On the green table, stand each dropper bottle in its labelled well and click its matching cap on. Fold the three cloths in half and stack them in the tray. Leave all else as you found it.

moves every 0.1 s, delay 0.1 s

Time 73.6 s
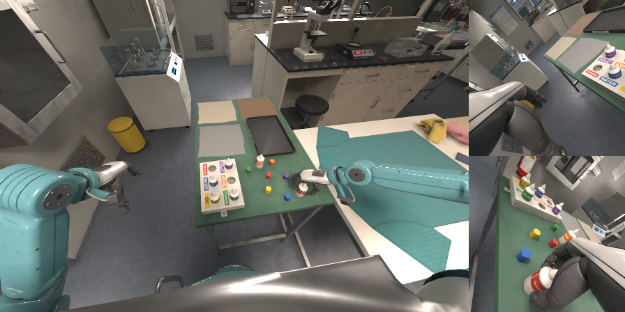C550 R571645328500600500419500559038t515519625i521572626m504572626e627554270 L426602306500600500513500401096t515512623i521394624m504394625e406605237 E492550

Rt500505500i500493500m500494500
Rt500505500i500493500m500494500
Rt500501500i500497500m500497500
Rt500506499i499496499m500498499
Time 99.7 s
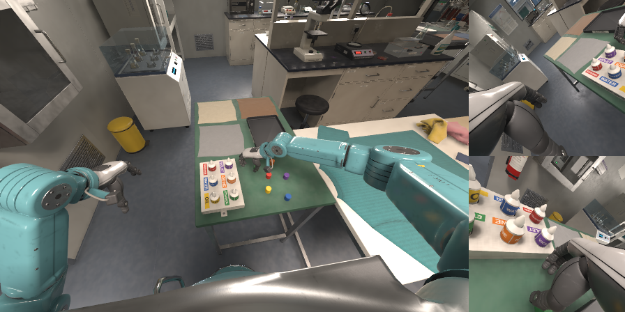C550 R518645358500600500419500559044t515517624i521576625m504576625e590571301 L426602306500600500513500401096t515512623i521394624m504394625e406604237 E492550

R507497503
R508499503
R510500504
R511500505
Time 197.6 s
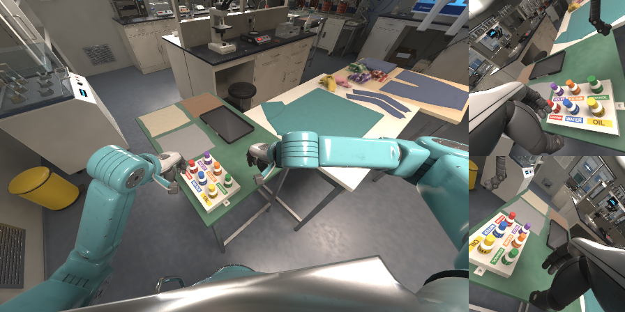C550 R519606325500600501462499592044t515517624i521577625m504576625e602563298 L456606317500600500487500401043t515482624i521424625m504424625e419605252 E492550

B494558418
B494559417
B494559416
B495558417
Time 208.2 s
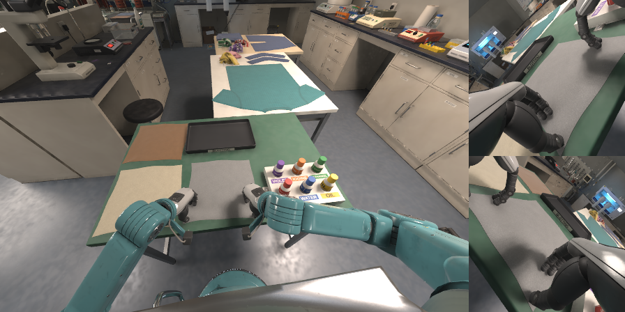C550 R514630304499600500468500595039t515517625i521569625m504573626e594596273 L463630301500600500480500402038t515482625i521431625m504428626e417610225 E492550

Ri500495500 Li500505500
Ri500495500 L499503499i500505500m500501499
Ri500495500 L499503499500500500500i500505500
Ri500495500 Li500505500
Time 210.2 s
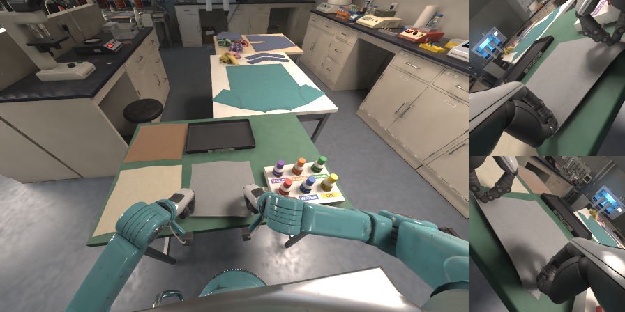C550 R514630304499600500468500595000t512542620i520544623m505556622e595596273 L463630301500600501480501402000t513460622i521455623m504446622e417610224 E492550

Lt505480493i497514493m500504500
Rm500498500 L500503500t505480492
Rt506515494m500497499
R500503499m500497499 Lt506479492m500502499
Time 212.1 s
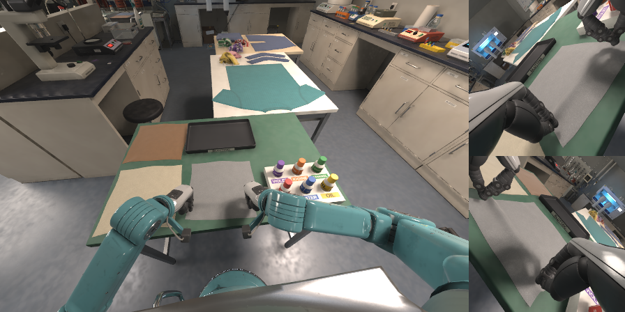C550 R514625305500600500468500595000t511545620i521542623m504554623e593595275 L463624302500600501480501402000t511456622i521457623m504448623e418610228 E492550

R500497501i498492495 L500497501i498509495
hold
R500500500 L500500500i498509495
R500500501t505507498i498497498m500501500 L500500502500499500500t505489495i499504497m500499500
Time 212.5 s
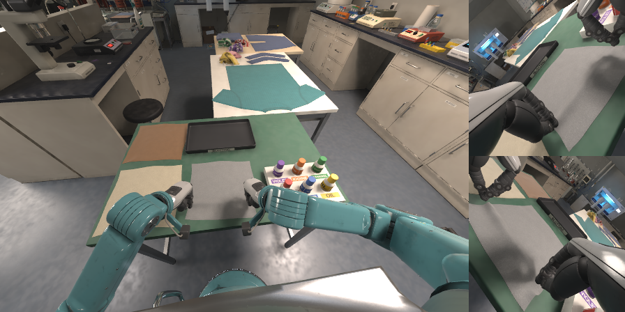C550 R514623305500600501468499595000t512546620i522542622m504554623e593595276 L463622303500600501480501402000t511455622i521456623m504448623e419610229 E492550

R499499504500502500500t503485504i501516504m500517503 L501499504500498500500t503512502i501483504m499483503
R499498506500503500500t502463505i501541505m500530503 L502498505500497500500t502537503i502460504m499465503
R499498507500503500500t501458504i503541504m500532502 L502498506499497500500t501542503i503456502m500470502
R499497508500503500500t501467500i500528500m500522499 L501498507499497500500t501533500i500470499m500480499
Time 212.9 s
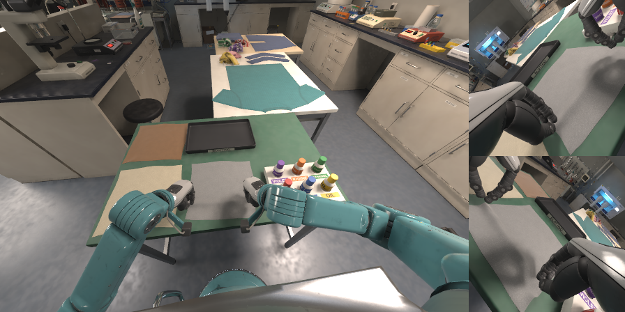C550 R514622307500600500471500596032t513525625i522568628m504576627e591595276 L464622304500600501483501401033t513475625i523430628m503424627e421611231 E492550

R498497508500504500500t501484499i499516498m500511499 L501498508500496500500t501516499i498485498m501489499
R498498508500504500500 L502498508500496500500i498495499
R499498508500504500500t501499501i499505499 L502498508500497500500
R499497508500503500500t501500500i499501499 L502498508500497500500t501500500i499500499m500499499
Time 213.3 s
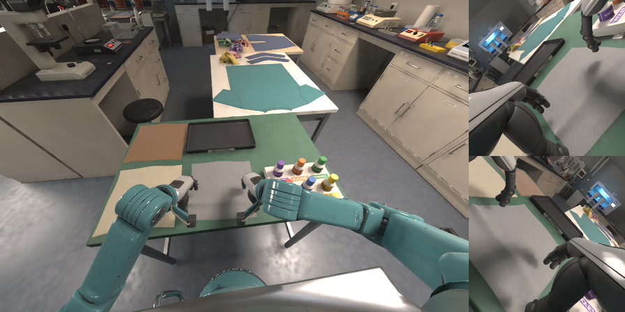C550 R513621310500600500476500597075t514502624i522591626m504591626e589595278 L464621307500600500488500401076t514499624i522408626m504408626e424611235 E492550

R499497508500503500500 L502498507500496500500
R499499508500504500500 L501498507500496500500
R499499509500504500500 L501498508500496500500e500498511
R498499509500503500500 L501499509500497500500e496496512
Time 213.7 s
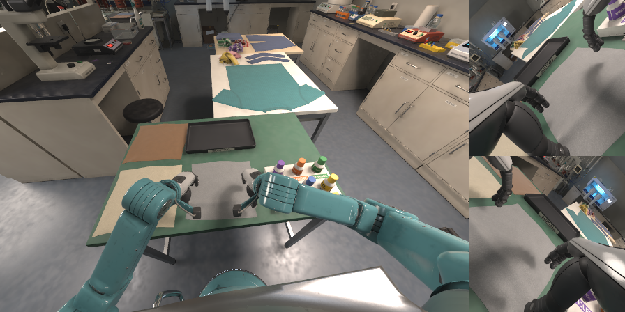C550 R513620314500600500481500598074t515502624i521591625m504592626e586596280 L465620311500600500494500400075t515498624i521408625m504408625e426611238 E492550

R499500509 L500500509e494496512
R499500509 L500501509e496497509
R499501510 L499501510e498498508
R498501510 L499502510e500498506
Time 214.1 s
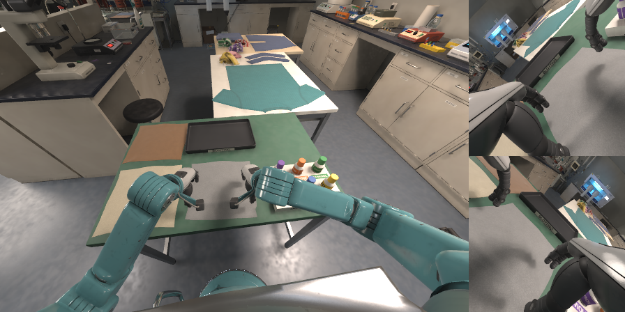C550 R513620317500600500483500599075t515502624i521591625m504592626e586595281 L465620314500600500496500400075t515498624i521408625m504408625e424609243 E492550

R499502510 L499502510
R499503509 L499503509
R499504508 L499504508
R499505507 L499505507
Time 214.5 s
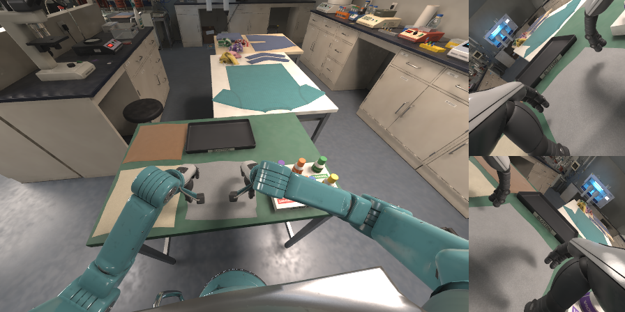C550 R512621321500600500483500599075t515502624i521591625m504592626e585594282 L465621318500600500495500400075t515498624i521408625m504408625e424609244 E492550

R499506505 L499506505
R500507504 L500507504
R500508503 L500508503
R500509502 L500509502
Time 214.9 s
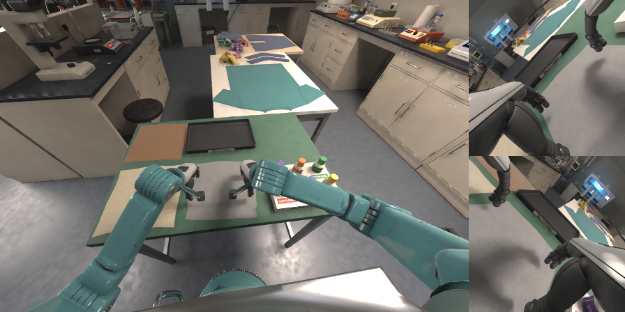C550 R512624324500600500483500599075t515502624i521591625m504592626e585595281 L464624321500600500495500400075t515498624i521408625m504408625e424609244 E492550

R500510501 L500510501
R500510500 L500510500
R500509500 L500509500
R500506500 L500506500
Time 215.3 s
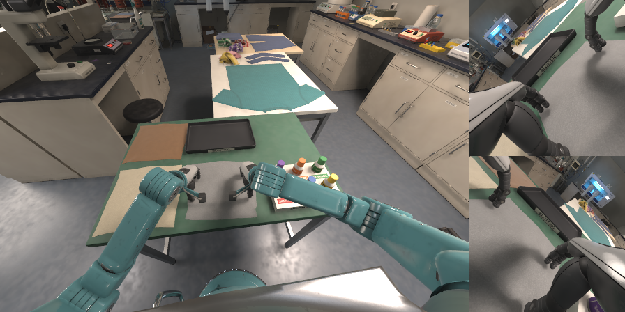C550 R512628324500600500483500599075t515502624i521591625m504592626e585596280 L464628321500600500495500400075t515498624i521408625m504408625e424609243 E492550

hold
hold
hold
R500501500
R500502500 L499502500
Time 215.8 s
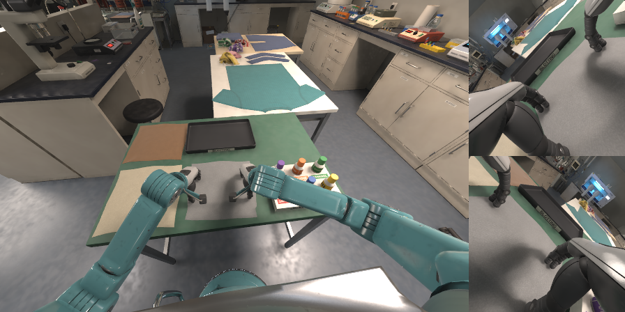C550 R512629324500600500483500599075t515502624i521591625m504592626e586596280 L464629321500600500495500400075t515498624i521408625m504408625e424609242 E492550

R500503500 L500503500
R500504500 L500504500
R500504499 L500504500
R500504499m500501500 L500504500
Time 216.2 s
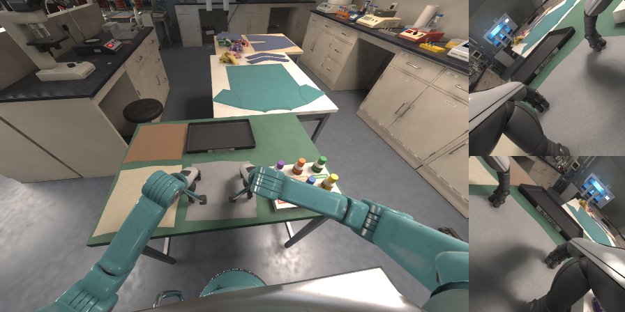C550 R512630324500600501483499599074t515502624i521591625m504591625e586596279 L464630321500600501495501400075t515499624i521408625m504408625e424609242 E492550

L500504500
Lm500500501
hold
Lt500499501
hold
Rt501499501
hold
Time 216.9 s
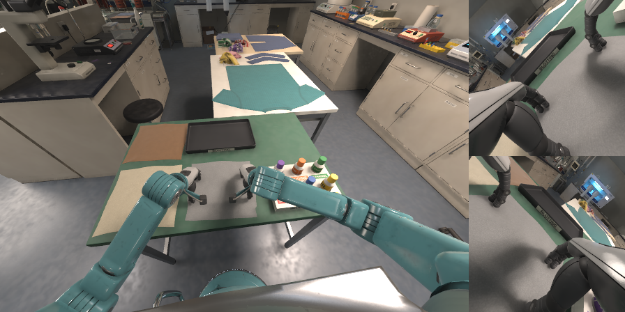C550 R512630324500600501483499599074t515502624i521591625m504592625e585596279 L464630321500600501496501400075t515499625i521408625m504408625e424609242 E492550

Rt500505501i500497500m500497501 Lt500498500i500505500m500503500
Rt500510500i500491500m500491500 Lt500492500i500510500m500509500
Ri500488500m500488500 Lt500490499i500513500m500512500
Ri500488500m500496500 L500503499t500489500i500513500m500504500
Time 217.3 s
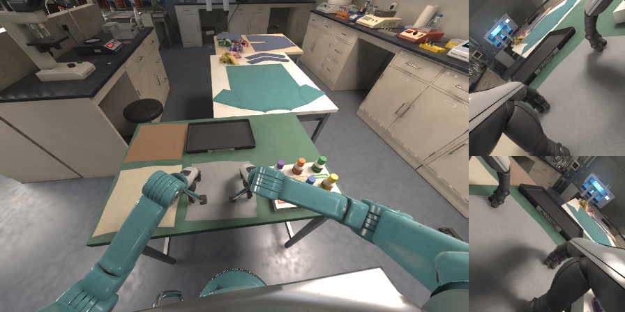C550 R512630324500600501483499599066t515505625i521584625m504588625e585596280 L464630321500600501496501400067t515497624i521417625m504411625e424609242 E492550

R500503500t500496500i500488500m500503500 Lt500499500i500501500m500501500
Rt501503500i500499500m500498500 Lt501495500i500503500m500503500
Rt501507500i500498500m500496500 L499504500t501491500i500504500m500506500
Rt501511499i500498499m500494499 Lt501490500i500507500
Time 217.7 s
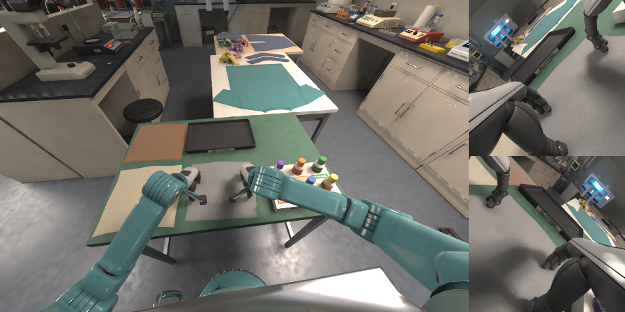C550 R512630324500600501483500599061t515506625i521577626m504587625e585596280 L464630321500600501495501400059t515492624i521424625m504413625e424609242 E492550

Ri500497499 Lt501490500m500507500
Rt501511499i500495499m500495499 Lt501489499i500504499m500507499
Rt501511499i500494499m500495500 Li500504499m500507499
Ri500494500 L500503500t501490499i500504499m500507499
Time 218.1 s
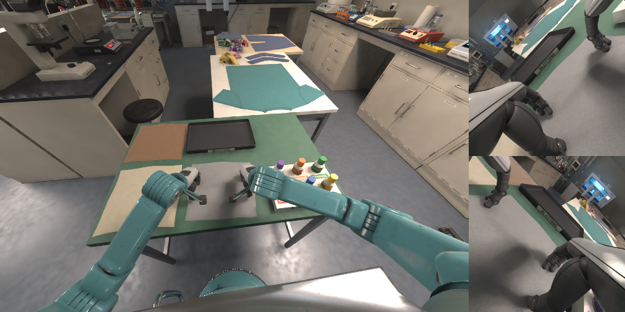C550 R512630324500600500483500599050t515512624i521574625m504580624e585596280 L464630321500600500495500400048t515487624i521430624m504419625e424609242 E492550

R500503501t501510500i500494500m500496501 Lt501490499i500504500m500505500
Rt501509500i500495500m500496500 Lt501490499i500503500m500505500
Rt500509500i500494500m500495500 L499503501i500503500m500504500
Rt500509499i500495499 Lt500492500i500504500m500505500
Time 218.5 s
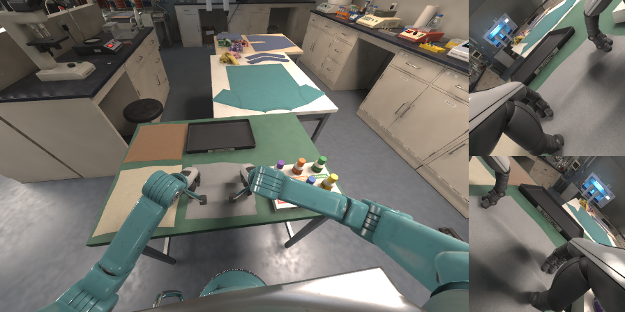C550 R512630324500600500483500599041t515517624i521569625m504576625e585596280 L464630321500600501495501400036t516479623i521434624m504423625e424609242 E492550

Rt501510499i500495499m500496500 Lm500505500
Rt501510499i500495499m500496500 L500504500t500493500i500503500m500506500
Rt501510499 Lt500493499i500504500m500505500
Rt501510499i500497500m500497500 Lt500494499i500503500m500504500
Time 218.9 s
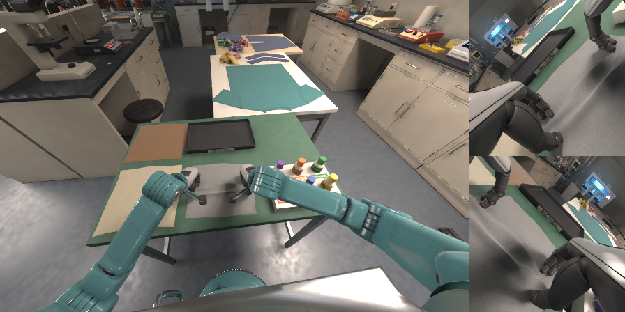C550 R512630324500600500483500599033t515519624i521563624m504571625e585596280 L465630321500600501495501400030t515478624i521438624m504428625e424609242 E492550

Rm500497500 Lt500496499i500502500
Rt501508499m500498500 Li500501500m500503500
Rt500506499 Lt500498500i500500501m500502500
Rt500504500i500501501 Lt500499500i500499500
Rt500508499i500499500m500498500 Lt500495500i500502500m500503500
Rt501510498i500497499m500497499 Lt501491499i500504499m500504500
Rt501511498i500496499m500497499 Li500505499m500505499
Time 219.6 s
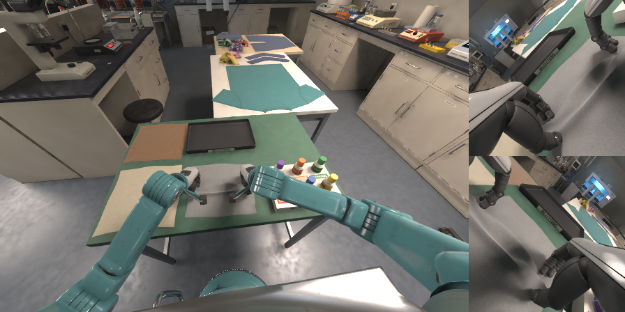C550 R512630324500600500483500599029t515521624i521562624m504569625e585596280 L465630321500600501495501400028t515477624i521439625m504429625e424609242 E492550

L499504500t501490498i500505498m500505499
Rt501509499m500498500 Li500504499m500505499
Ri500499500m500498500 Lt500492499
Ri500499500 L499503500t500495499i500502500
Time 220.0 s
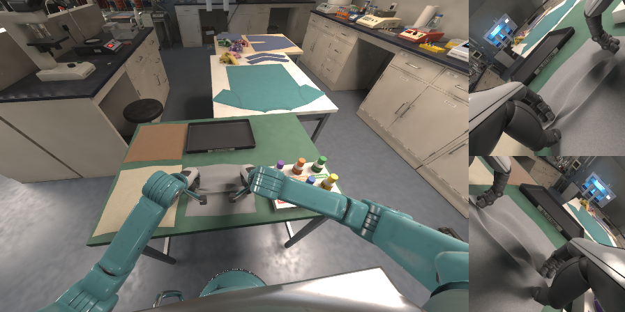C550 R512630324500600500483500599023t515525624i521559624m504566624e585596280 L464630321500600501495501400015t516469623i521444623m504434624e424609242 E492550

Rt501509498i500498500m500498500 Lm500503500
Rm500498500 L499504500t500496499i500503500
Rt501509498i500498500 L499504500499499500500m500504500
hold
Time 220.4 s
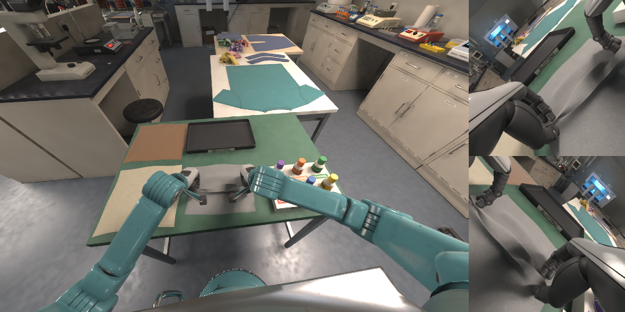C550 R512630324500600500483500599016t516529623i521557624m504564624e585596280 L464630321500600501496501400012t516467623i521446624m504435625e424609242 E492550

Rt500506499m500499500 Lt500495499i499503499
Ri500499500 Lm500504499
R500503500i500498500m500498501
Rt500503500
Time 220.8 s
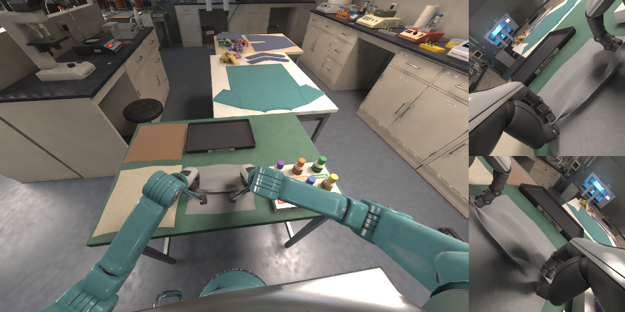C550 R512630324500600500483500599011t516533622i521555624m504563624e585596279 L464630321500600501496501400011t516467623i520446624m504436625e424609242 E492550

R501504500t500504500m500498500 Lt500495499
R501504499i500498500m500498500 Li500503499
Rt500504500m500497500
Ri500497499
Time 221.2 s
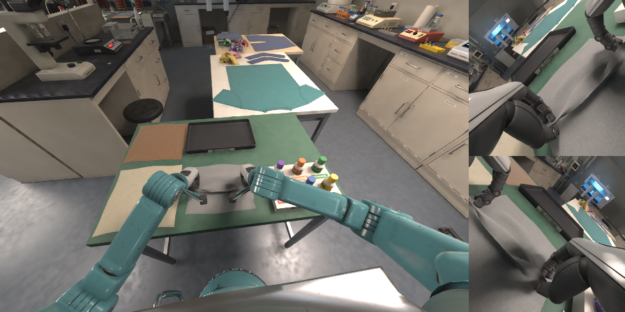C550 R512630324500600501483499599007t516536623i521553624m504562624e585596279 L464630321500600501496501400010t516466623i521446624m504436625e424609242 E492550

Rt500504499m500496500
Ri500497499
Rt500505499
hold
Rm500496500 Lm500504499
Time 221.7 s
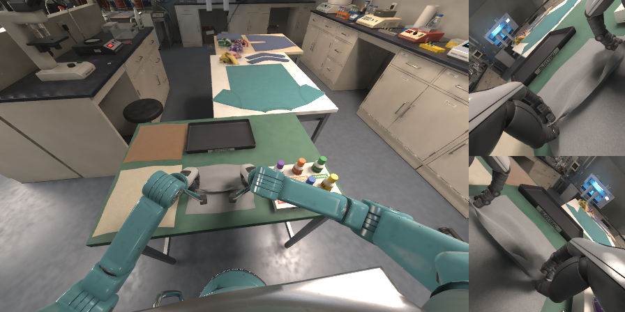C550 R512630324500600501483499599005t516536623i521552624m504560625e585596279 L464630321500600501496501400010t516466623i521446624m504437624e424609242 E492550

Rt500508498i499495499m500495499 Lt500492498i500506498m500504499
R501504499t501512496i499492498m500493498 L500503499t501488496i500508497m500505499
R501503499
Rt501512495i499491496m500494498 Li499509497
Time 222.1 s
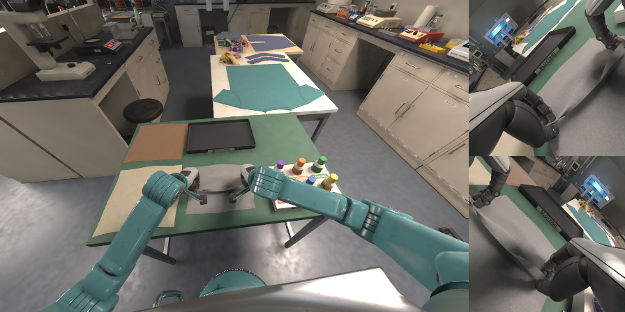C550 R512630324500600501483499599001t516538623i521552625m504556624e586596279 L464630321500600501496501400005t517464622i521446624m504442623e424609242 E492550

Rt501512496i499490496 L500502500t500490497m500502500
R500502499
L499503499t500489497i499510496m500502499
Rt501513496 Lm500503499
Rm500496499 Li500511496
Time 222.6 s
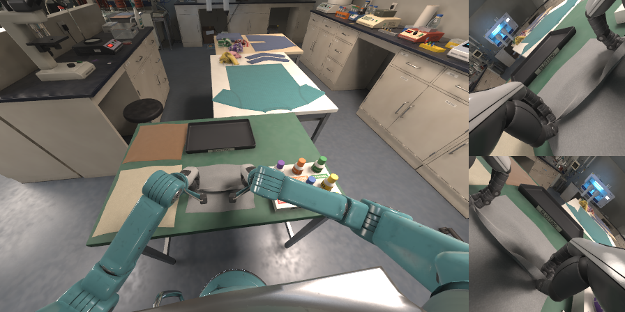C550 R512630324500600500483500599001t516538623i521553625m504555624e585596279 L464630321500600501496501400003t516462622i521446625m504443623e424609242 E492550

Ri499489496 L499503499
Rt501513495 Lt501489496
Rt501514495 L500503499i499512496
Ri500488496m501496498
Lt500488496m500502500
Lm500503500
Rm500495498 Lt500487496i498512495
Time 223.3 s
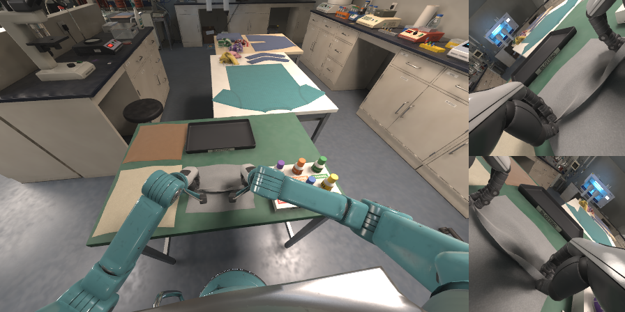C550 R512630324500600501483499599001t516537624i523551626m505554624e585596279 L464630321500600501496501400002t517463623i522447625m504444624e424609242 E492550

hold
R500501499t501516494i497489495 L500502498m500503499
R500500499 L500501498t501486495i499513495
R500497499 L500498499
R501493499i499488495 L500494499
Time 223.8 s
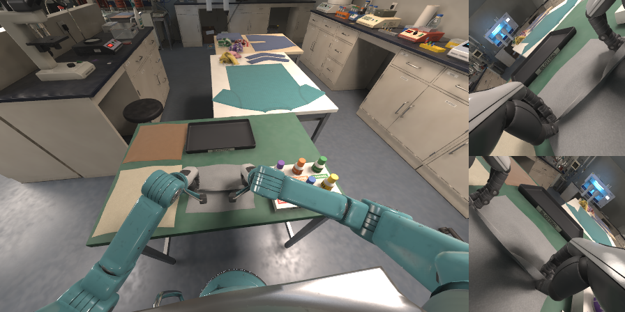C550 R512629324500600500483500599000t515537624i521552626m504553624e585596280 L464629321500600500496500400001t516462623i522447626m504445624e424609242 E492550

R501489500 L500489499i498513495m501504498
R500486500 L500485500
R500483500 L500483500499501500500
R500481500 L500482500
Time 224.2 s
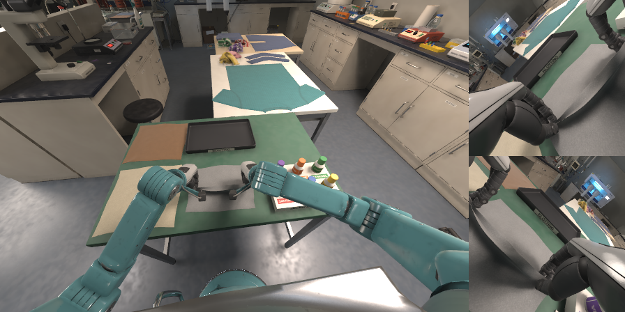C550 R512623324500600500483500599000t516537624i521552626m504553624e585595281 L464623321500600500496500400001t516462623i521448626m505445624e425609245 E492550

R500480501 L500481500500500500500t501486495i499513495
R500480501 L500480500
R501481502501500500500 L500480501501500500500e495494513
R500481502502500500500 L501481502502500500500t501485495e489491515
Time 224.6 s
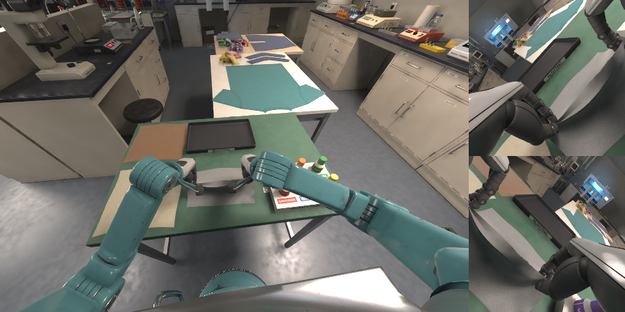C550 R512615324500600501483499599000t516537624i521552626m504553624e583593284 L464615321500600500496500400001t516463623i521448626m505445624e425607250 E492550

R500481502503500500500 L500481501503499500500e492492514
R500480502 L500481501
R501481503502499500500 L501480502502500500500m500504499
R500481503502499500500 L501481502502500501500
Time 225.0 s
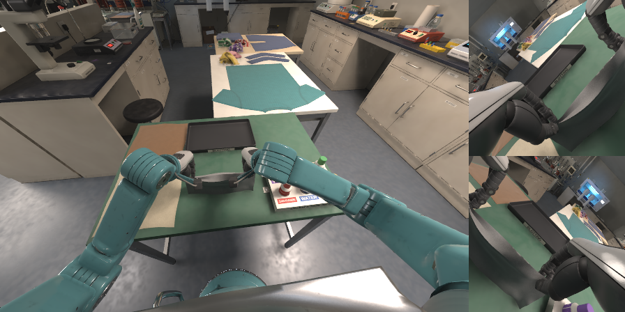C550 R512607325500600504482496598000t516537624i521552626m504553624e582591287 L465607322500600504496504400001t516463624i521448626m505445624e423604255 E492550

R500483502502500500500 L500483501502500501500i498513495
R500484502502500500500e499492508 L500484501502500500500e496493510
R501488502502500500500 L500488501502499500500i499514494e492492510
R501491501 L500491501t502484494m500504498e492492509
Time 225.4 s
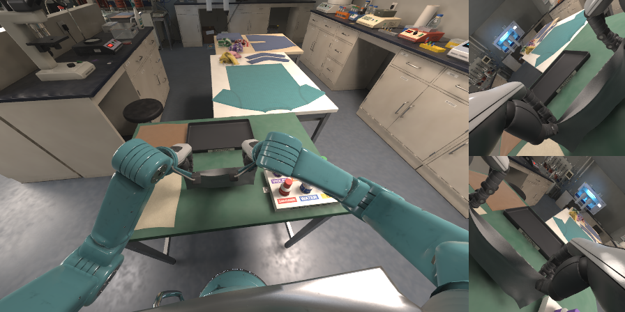C550 R512600326500600507482493598000t516537624i521552626m504553624e581588291 L465600322499600507497507400001t515463624i520448626m505446624e422602260 E492550

R500494500501500500500 L500494500501500500500e496496506
R500495501 L500495500e499498503
R500498501 Le500499501
hold
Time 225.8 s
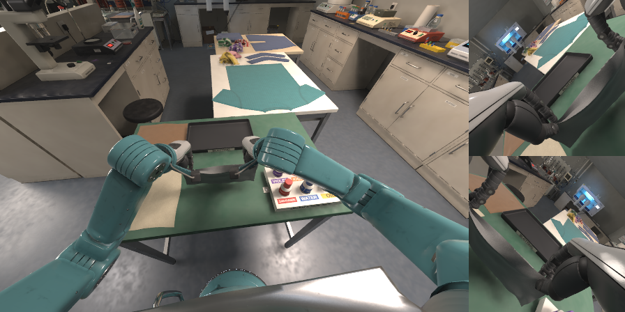C550 R512598327500600508482492598000t516537624i521552626m504553624e581588291 L465598322499600508497508400001t516463624i522448626m504446624e421600261 E492550

hold
hold
hold
hold
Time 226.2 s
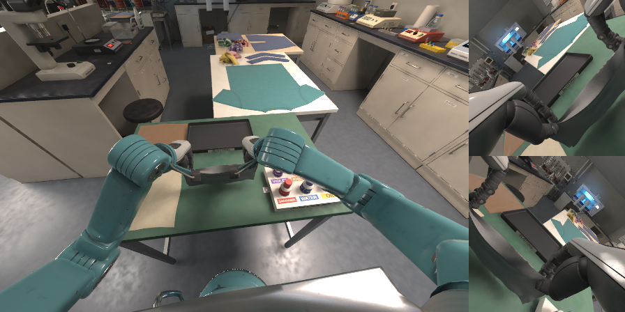C550 R512598327500600508482492598000t516537624i521552626m504553624e581588291 L465598322499600508497508400001t516463624i522448626m504446624e421600261 E492550

hold
hold
hold
hold
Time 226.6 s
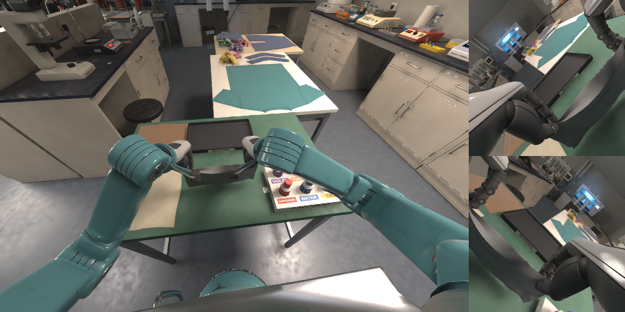C550 R512598327500600508482492598000t516537624i521552626m504553624e581588291 L465599322499600508497508400001t516463624i522448626m504446624e421600261 E492550

hold
hold
hold
hold
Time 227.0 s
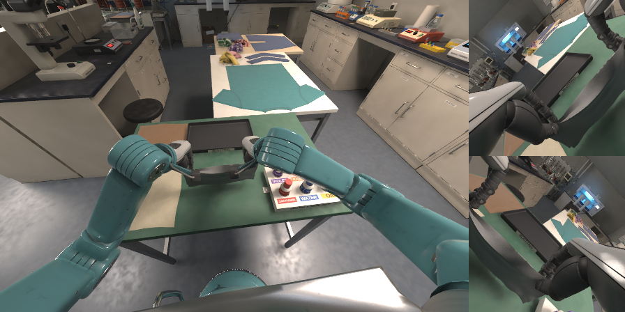C550 R512598327500600508482492598000t516537624i521552626m504553624e581588291 L465599322499600508497508400001t516463624i522448626m504446624e421600261 E492550

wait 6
R500499501 L500499502
R500499503501500500500 L500499504501500500500
R500497507502499500500 L500497507502500500500
R499496511503499501500 L499496510503500500500
R499494515503500501500 L499494514504499500500
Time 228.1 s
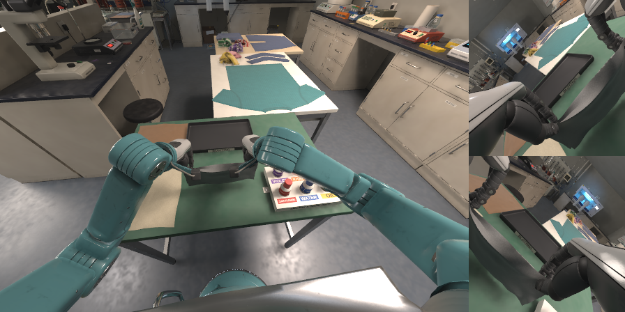C550 R512597329499599510481490598000t516537624i521552626m504553624e581587292 L465598325499600510497510401001t516463624i522448626m504446624e421600262 E492550

R499493518504500500500 L499493518504499501500
R499491522506499500500 L499491522505500501500
R499491525507499501500 L498490525507500500500
R498491528507500501500 L498490527507499500500
